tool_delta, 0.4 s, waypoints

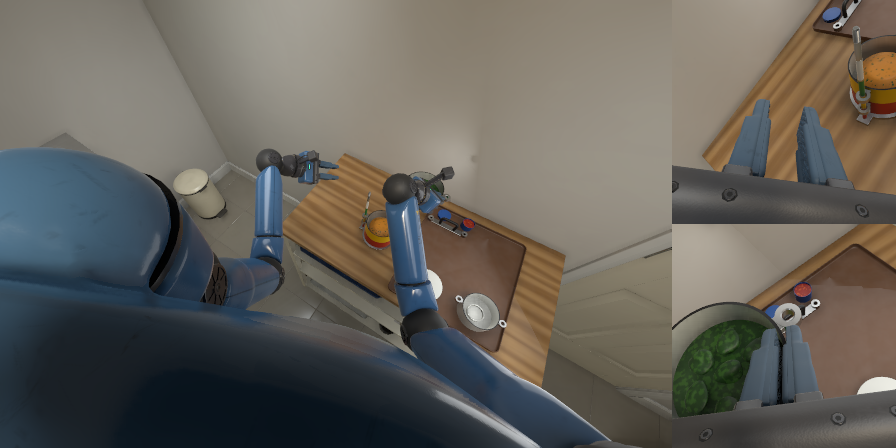R 305 584 430, 70 62 34, 45 -1 -89, 7. L -8 616 563, 82 50 29, -3 53 -85, 26. Base. Camera 1754, 0 86 50, 100 0 0

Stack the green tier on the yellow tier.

R439473441500500501493 L500500500 B500500500
